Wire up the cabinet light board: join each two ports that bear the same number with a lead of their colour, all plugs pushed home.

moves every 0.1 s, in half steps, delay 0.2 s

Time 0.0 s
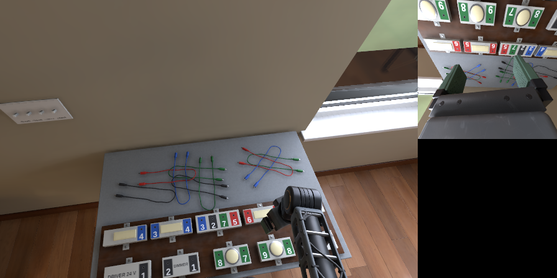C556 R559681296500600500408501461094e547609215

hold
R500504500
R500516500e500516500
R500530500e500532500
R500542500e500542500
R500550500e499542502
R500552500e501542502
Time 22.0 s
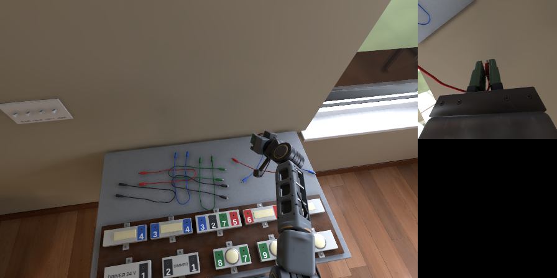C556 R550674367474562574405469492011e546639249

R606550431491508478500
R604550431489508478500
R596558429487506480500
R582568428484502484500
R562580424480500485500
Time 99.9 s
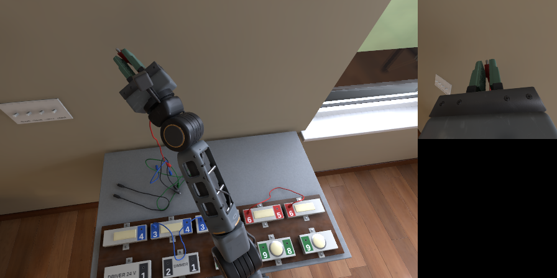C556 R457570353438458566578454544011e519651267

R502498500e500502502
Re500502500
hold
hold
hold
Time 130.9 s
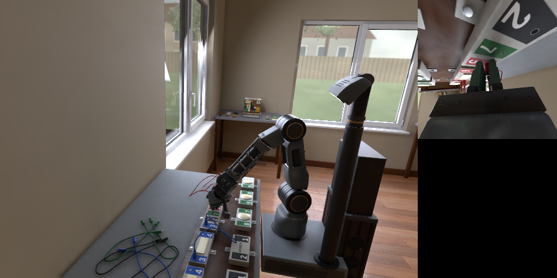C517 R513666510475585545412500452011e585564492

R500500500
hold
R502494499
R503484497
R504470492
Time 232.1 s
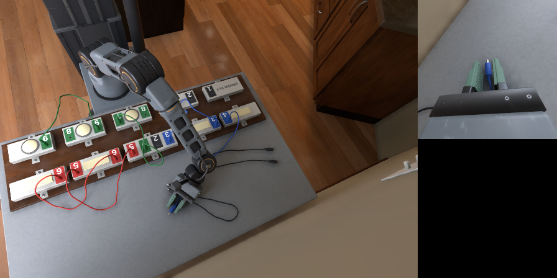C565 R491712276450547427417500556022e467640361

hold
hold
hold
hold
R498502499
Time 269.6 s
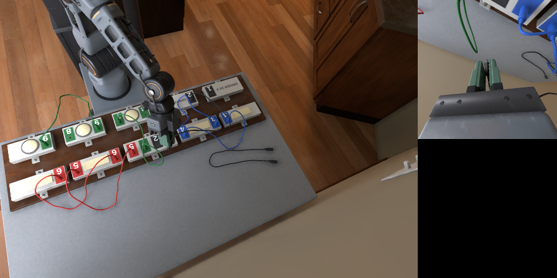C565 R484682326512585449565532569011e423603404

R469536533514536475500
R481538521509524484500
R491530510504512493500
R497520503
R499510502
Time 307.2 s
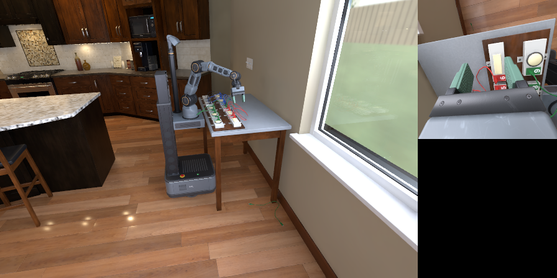C527 R552620648511593466401506485062e477561706

R463482633520502504500
R463482633520502504500
R465482631518498504500
R463482631518494506500
R463482633516492506500
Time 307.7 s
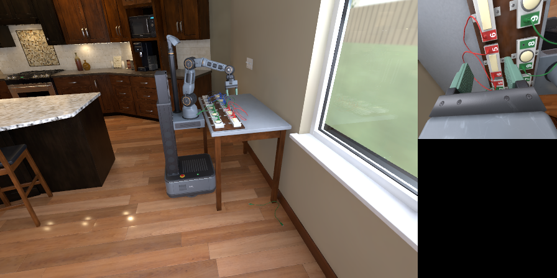C527 R542615684507598482401505489062e462555719

R465482631516490506500
R465484621516488508500
R468484607514488508500
R476488580510490506500
R485492550506494504500
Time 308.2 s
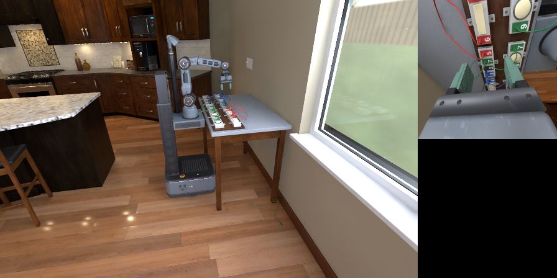C527 R533610718502600496402501480062e448554723

R494498522
hold
R500500502
hold
hold
hold
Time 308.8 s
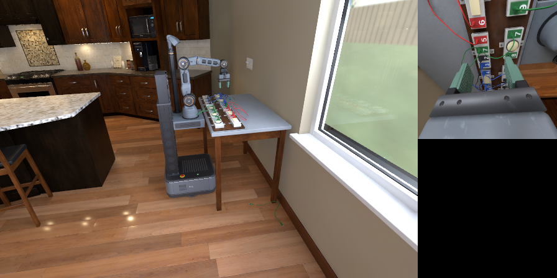C527 R530609727500600500403500477062e446555723

E504500
E518501
E539501
E563502
E588503
E611504
E631505
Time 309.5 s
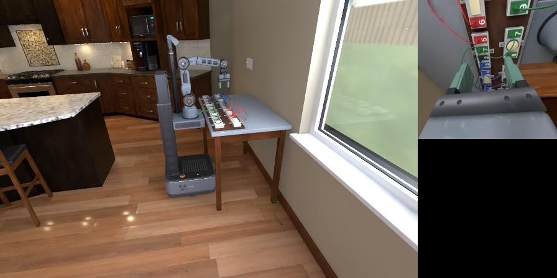C527 R530609727500600500403500477062e446555723

E649505
E662506
E672506
E678506
E679506
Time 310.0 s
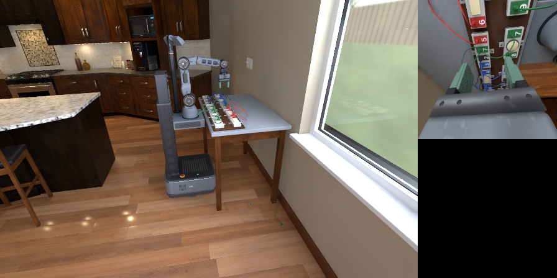C527 R530609727500600500403500477062e446555723

E676506
E668506
E657506
E641505
E623504
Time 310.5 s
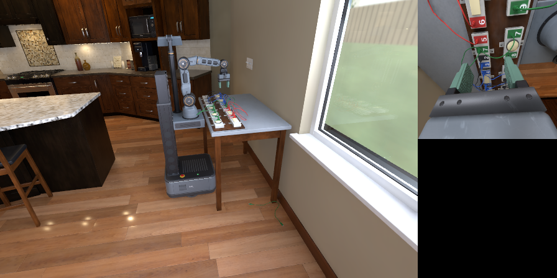C527 R530609727500600500403500477062e446555723

E601504
E576503
E550502
hold
hold
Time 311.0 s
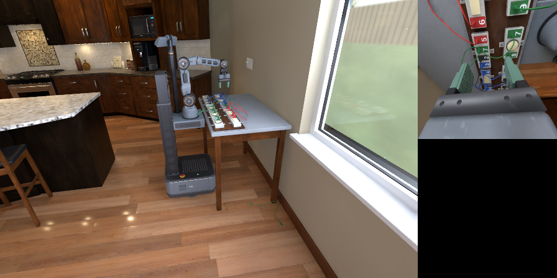C527 R530609727500600500403500477062e446555723

hold
hold
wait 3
E496500
E483500
E462500
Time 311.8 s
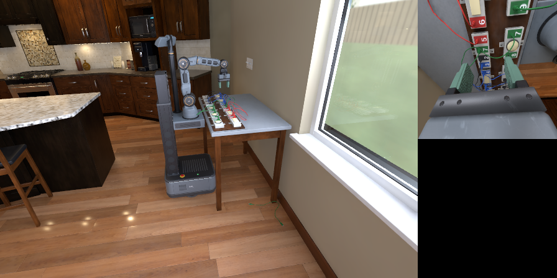C527 R530609727500600500403500477062e446555723

E436501
E410501
E387502
E366502
E349502
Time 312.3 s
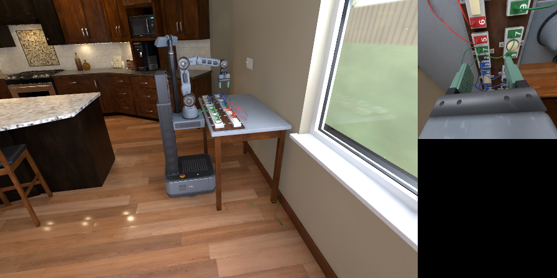C527 R530609727500600500403500477062e446555723

E336503
E328503
E324503
E326502
E332502
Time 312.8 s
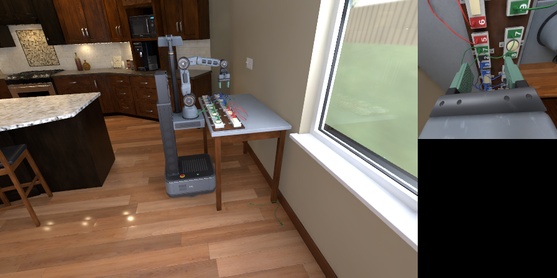C527 R530609727500600500403500477062e446555723

E344502
E360502
E379502
E402502
E428501
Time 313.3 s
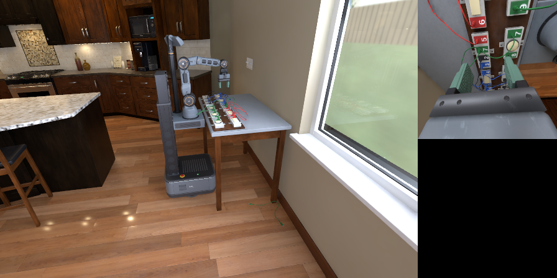C527 R530609727500600500403500477062e446555723

E455501
hold
hold
hold
hold
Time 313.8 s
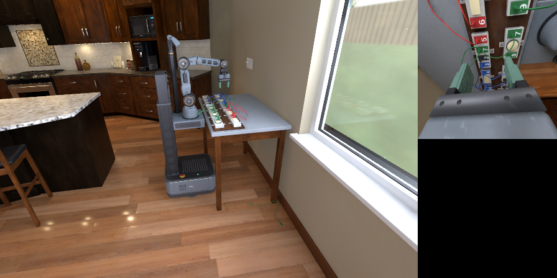C527 R530609727500600500403500477062e446555723

hold
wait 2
B494500500
B481500500
B468500500
B464500500
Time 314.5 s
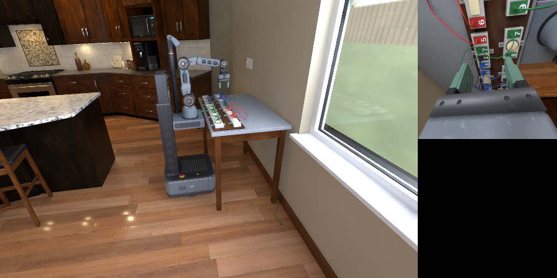C527 R528609727500600500403500477062e445555723

B472500500
B487500500
B497500497
B499500490
B497500482
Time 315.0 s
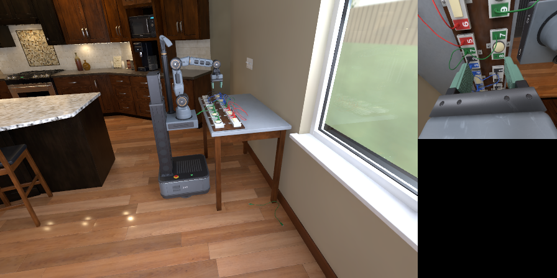C527 R515609725500600500403500477062e431555721

B496500475
R500500498 B494500469
B493500463
B491500457
B490500452
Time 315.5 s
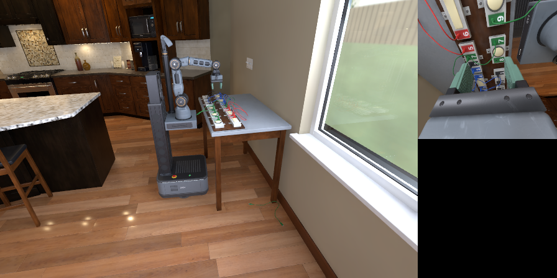C527 R513609717500600500401500485062e429555720

B489501447
B488501441
B487501437
B486501433
B485501429
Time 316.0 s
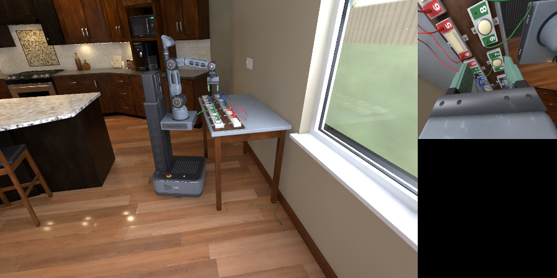C527 R504609698500600500400500505062e424555718

R500500498 B485501426
B484501423
B484501420
B483501418
B483502417
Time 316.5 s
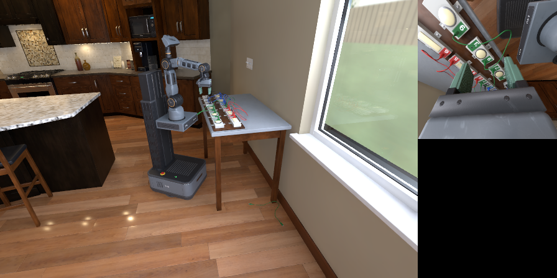C527 R487609675500600500406500533062e415555717

B483502417
B483502417
B483502419
B483502419
B484502421
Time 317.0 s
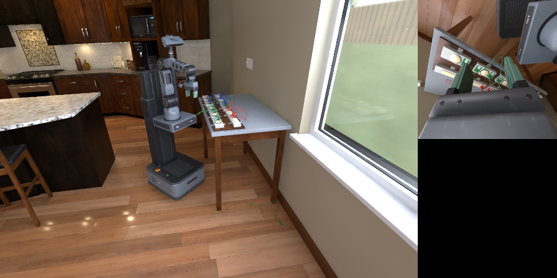C527 R460609657500600500421500561062e406555720

B485502423
B485502425
B485502430
B486501435
B487501438
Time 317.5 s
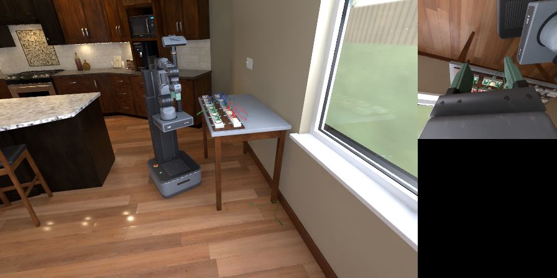C527 R431609648500600500443500582062e398555724

B488501441
B489501445
B491501451
R502500501 B492501458
B493501464
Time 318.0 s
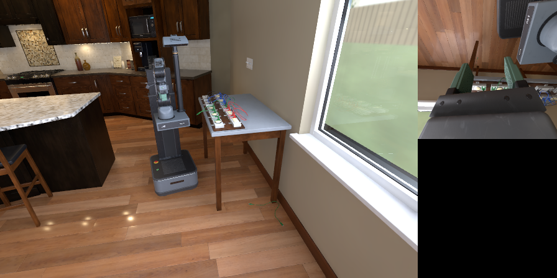C527 R408609648500600500463500593062e392555730

B494501470
B495501476
B496501482
R502498501 B498501490
B500501496
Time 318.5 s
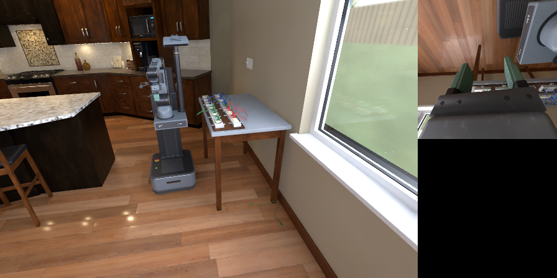C527 R396609650500600500474500597062e390555733

B505501499
B513501499
B521501498
B528501494
B535500491
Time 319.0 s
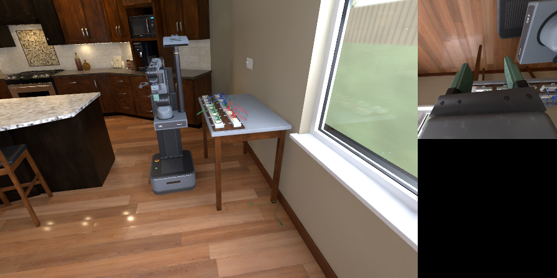C527 R397609647500600500474500597062e390555731

B542500491
B549500492
B555499493
B560499493
B563499494
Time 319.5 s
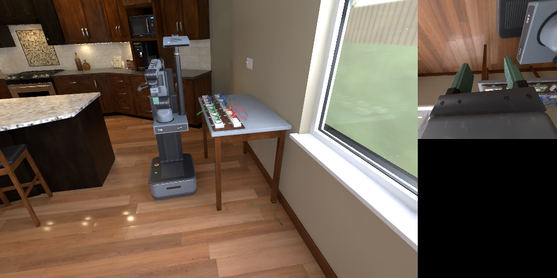C527 R401609624500600500474500597062e394555711

B566499495
B568498496
B570498497
B570499498
B569499500
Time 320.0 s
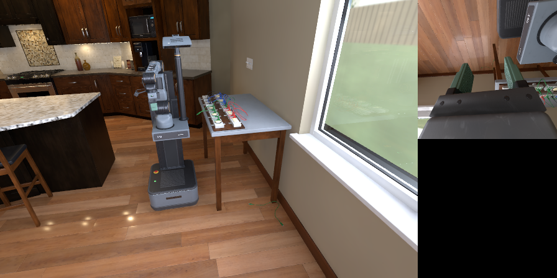C527 R406609588500600500475500597062e400555676

B567499500
B565499500
B562499501
B557499501
B552499502
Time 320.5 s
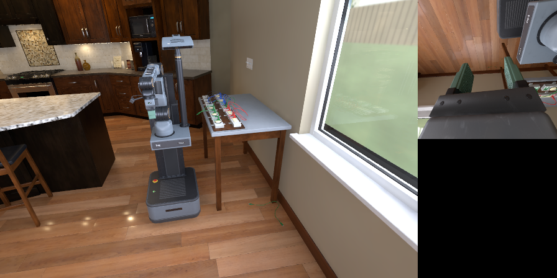C527 R412609552500600500476500597062e406555639

B546499502
B540499502
R500500502 B533499502
B525499503
B516499503
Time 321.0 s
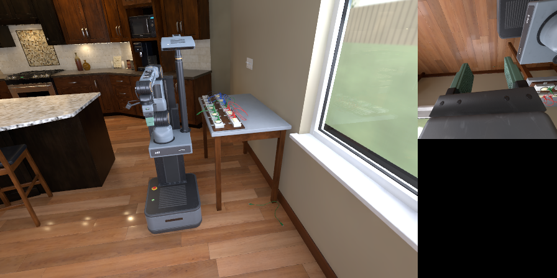C527 R415609526500600500476500597062e410555612

B509499502
B504499502
B505499505
B509499512
B515500520
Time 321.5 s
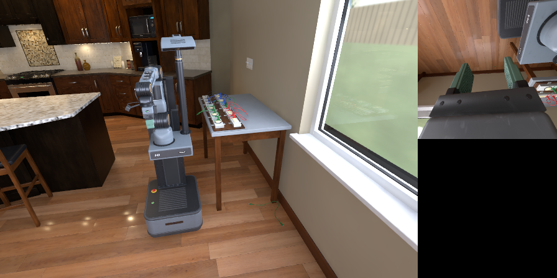C527 R417609520500600500475500597062e412555604

B521500528
B526500535
B531501543
B535501551
R503500499 B540502556
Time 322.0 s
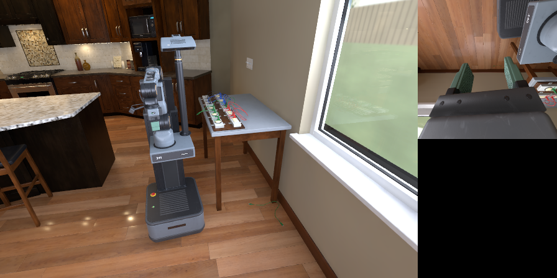C527 R427609510500600500467500594062e414555595

B544503561
B548503566
R500500500500498500500 B551504568
B554504572
R502500501 B558505576
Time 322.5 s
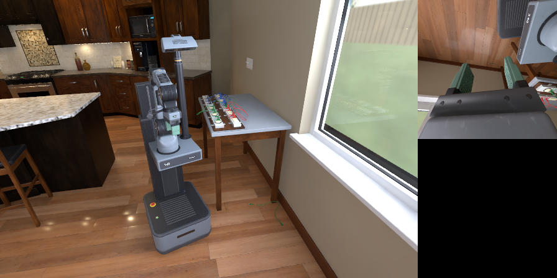C527 R455609493500600500448500585062e423555574

B560505578
B562506579
B564506580
B565506581
B565506580
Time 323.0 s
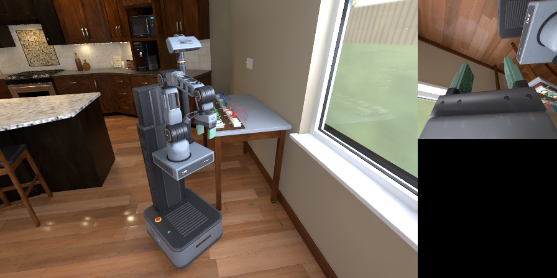C527 R498609481500600500424500565062e443555549

B565506580
B566506581
B565506579
B564506578
B562506576
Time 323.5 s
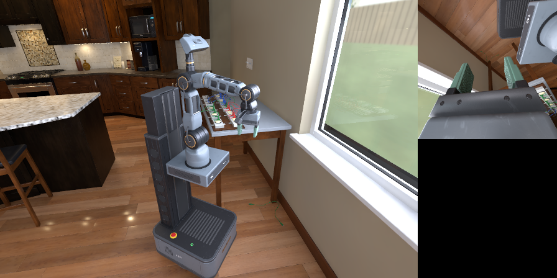C527 R547609481500600500408500538062e473555529

B560505573
B559505571
B556505569
B552505565
B549504558
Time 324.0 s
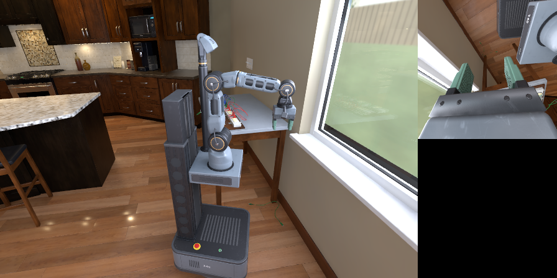C527 R590609495500600500400500509062e506555519

B546503552
B542503547
B537503542
B532502536
R500500498 B528502528
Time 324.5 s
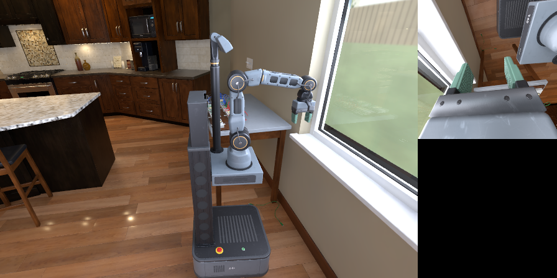C527 R621609517500600500401500484062e537555519

B523501522
B518501515
R499500498500502500500 B512501511
B507501506
hold
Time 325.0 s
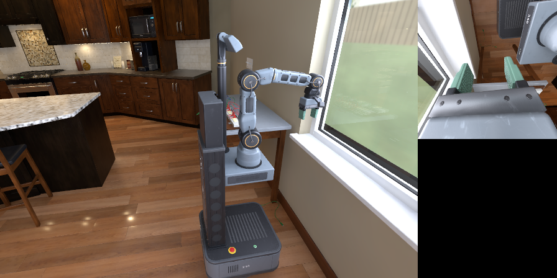C527 R632609527500600500403500475062e548555521

hold
hold
hold
B500500500
R500502500
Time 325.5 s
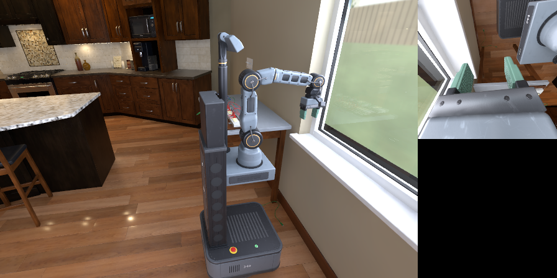C527 R633609527500600500403500475062e549555522

R500506500e500506500
R500514500e500514500
R500520500e500522500
R500526500e500528500
R500532500e500534500
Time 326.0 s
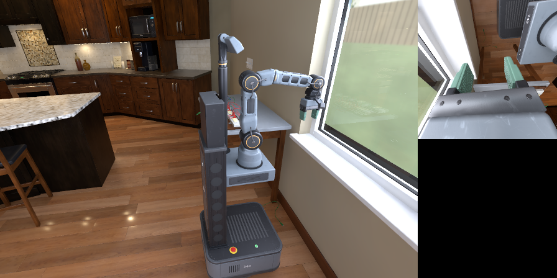C527 R633611527500600500403500476062e549556522

R500538500e500538500
R500544500e500540500
R500550500e500540500
R500546500e500540500
R500542500e500540500
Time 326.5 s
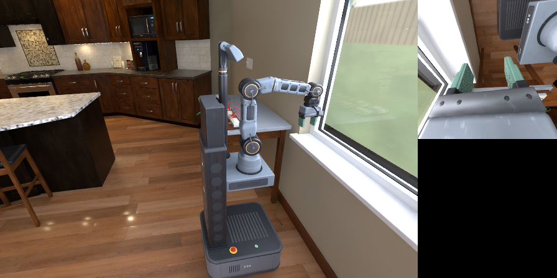C527 R633622527500600500403500475062e549565522

R500538500e500540500
R500538500e500540500
R500540500e500540500
R500540500e500540500
R500538500e500540500
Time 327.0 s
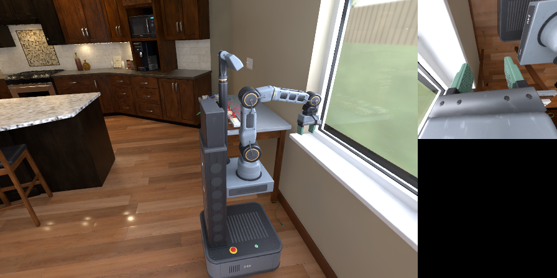C527 R633634527500600500403500475062e550576522

R500540500e500540500
R500538500e500540500
R500540500e500540500
R500540500e500540500
R500540500e500540500
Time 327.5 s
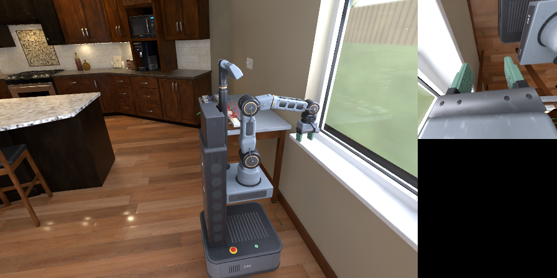C527 R633645527500600500403500475062e550587522

R500538500e500540500
R500538500e500540500
R500542500e500540500
R500542498e500540500
R500538498e500540500
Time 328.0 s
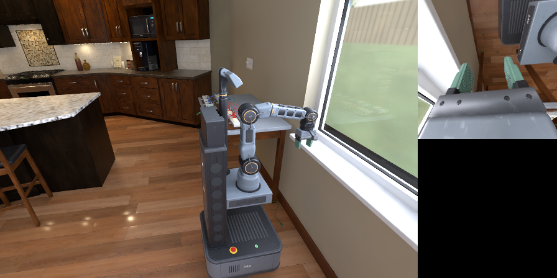C527 R633656527500600500403500475062e550599522

R500538500e500540500
R500538500e500540500
R500538500e500540500
R500540500e500540500
R500540500e500540500
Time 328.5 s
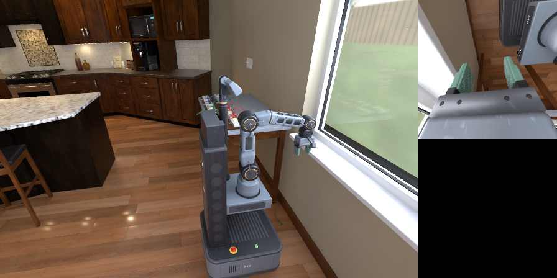C527 R633667527500600500403500475062e550610522

R500542500e500540500
R500540500e500540500
R500538500e500540500
R500540500e500540500
R500540500e500540500
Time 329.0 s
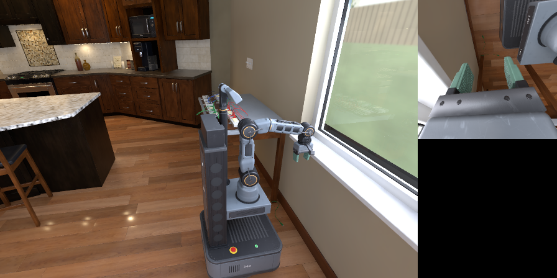C527 R633678527500600500403500475062e550621522

R500538500e500540500
R500540500e500540500
R500540500e500540500
R500538500e500540500
R500538500e500540500
